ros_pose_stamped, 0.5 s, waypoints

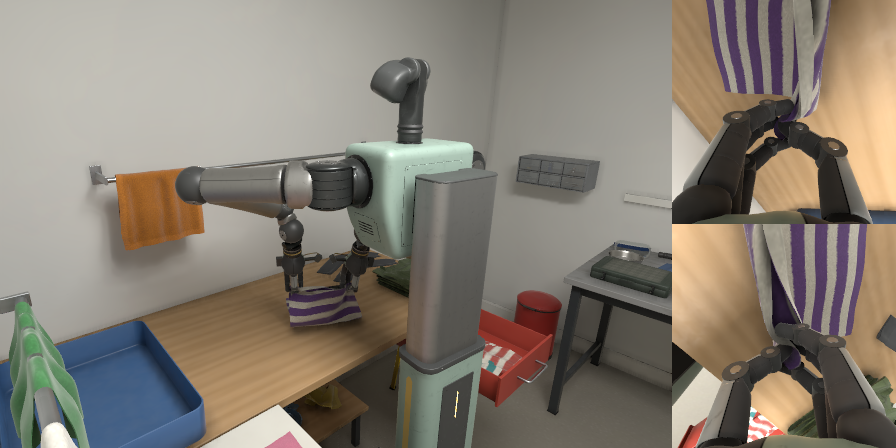R 318 -8 915, 28 6 -96, 90 -36 24, 0, tips 0 0 140, 23 0 143, 0 15 148, -23 -6 141. L 399 164 930, 23 -14 -96, -86 43 -27, 0, tips 0 2 141, 23 1 142, 0 -13 147, -23 6 140. Base. Camera -720 742 1550, 79 -53 -30, -55 -83 1
right_pose: {position: {x: 0.3180, y: -0.0077, z: 0.9150}, orientation: {x: 0.814, y: 0.564, z: 0.133, w: 0.053}}
right_gripper: {position: 0.0000}
right_thumb: {thumb_x: 0.0000, thumb_y: 0.0003, thumb_z: 0.1401}
right_index: {index_x: 0.0230, index_y: -0.0003, index_z: 0.1426}
right_middle: {middle_x: 0.0000, middle_y: 0.0149, middle_z: 0.1476}
right_ring: {ring_x: -0.0230, ring_y: -0.0056, ring_z: 0.1406}
left_pose: {position: {x: 0.3993, y: 0.1642, z: 0.9304}, orientation: {x: -0.521, y: 0.842, z: -0.121, w: 0.063}}
left_gripper: {position: 0.0000}
left_thumb: {thumb_x: 0.0000, thumb_y: 0.0021, thumb_z: 0.1411}
left_index: {index_x: 0.0230, index_y: 0.0012, index_z: 0.1424}
left_middle: {middle_x: 0.0000, middle_y: -0.0131, middle_z: 0.1474}
left_ring: {ring_x: -0.0230, ring_y: 0.0062, ring_z: 0.1400}
base: {forward: 0.0000, left: 0.0000, turn_left: 0.000}

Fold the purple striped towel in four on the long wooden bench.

right_pose: {position: {x: 0.3618, y: -0.0312, z: 0.9080}, orientation: {x: 0.813, y: 0.564, z: 0.133, w: 0.055}}
right_thumb: {thumb_x: 0.0000, thumb_y: 0.0150, thumb_z: 0.1297}
right_index: {index_x: 0.0230, index_y: -0.0060, index_z: 0.1397}
right_middle: {middle_x: 0.0000, middle_y: -0.0057, middle_z: 0.1394}
right_ring: {ring_x: -0.0230, ring_y: -0.0049, ring_z: 0.1402}
left_pose: {position: {x: 0.4484, y: 0.1399, z: 0.9212}, orientation: {x: -0.521, y: 0.843, z: -0.121, w: 0.063}}
left_thumb: {thumb_x: 0.0000, thumb_y: -0.0145, thumb_z: 0.1299}
left_index: {index_x: 0.0230, index_y: 0.0073, index_z: 0.1394}
left_middle: {middle_x: 0.0000, middle_y: 0.0076, middle_z: 0.1388}
left_ring: {ring_x: -0.0230, ring_y: 0.0050, ring_z: 0.1400}
base: {forward: 0.0000, left: 0.0001, turn_left: 0.001}
